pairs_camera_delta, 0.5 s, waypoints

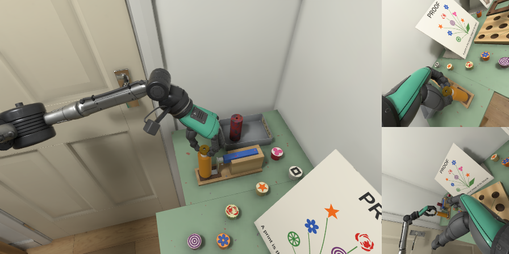R 7 323 316, -32 -77 56, 92 -12 36, 96, tips 15 -12 123, 21 106 124, 4 106 125, -13 107 122, -28 104 102. L 36 59 660, 6 63 78, -95 -20 23, 21, tips 15 -28 124, 24 -64 125, 7 -65 125, -10 -41 57, -22 -40 52. Base. Camera 691, -7 -65 -76

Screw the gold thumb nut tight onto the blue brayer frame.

R: position x=+0 y=+0 z=+0 | L: position x=+1 y=-2 z=+0 rotation rx=+3.0 ry=+36.6 rz=+44.1 grip=-15 thumb thumb_x=+0 thumb_y=-12 thumb_z=-3 index index_x=-1 index_y=+7 index_z=-2 middle middle_x=+0 middle_y=+5 middle_z=-2 ring ring_x=-1 ring_y=-2 ring_z=-2 little little_x=+0 little_y=-2 little_z=-1 | base forward=+0 left=+0 turn_left=+0.0
